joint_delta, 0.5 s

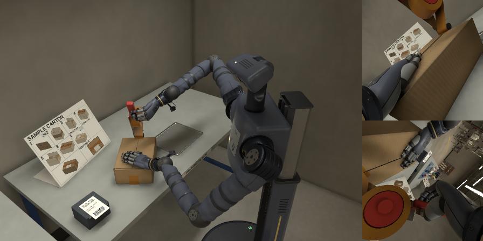R joints -33 103 24 126 32 -19 -31, 561 -309 291, 95 -23 -22, 15 93 -34, 17, tips 13 24 125, 21 54 124, 3 58 126, -13 61 122, -28 62 111. L joints 38 2 -66 84 -5 -44 46, 552 -182 46, 37 -29 -88, -72 51 -47, 29, tips 52 -105 74, 27 -143 97, 4 -154 102, -17 -145 97, -40 -123 85. Torso joints 655. Base. Camera 375 1009 1088, -3 -84 -54, -100 5 -2

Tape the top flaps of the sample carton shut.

R465591524514485441520485t517545479i499495498m501495498r500493497l490495498 L498497496488497500499498t499500500i499503503m500502502r499501501l499501501 B500500500
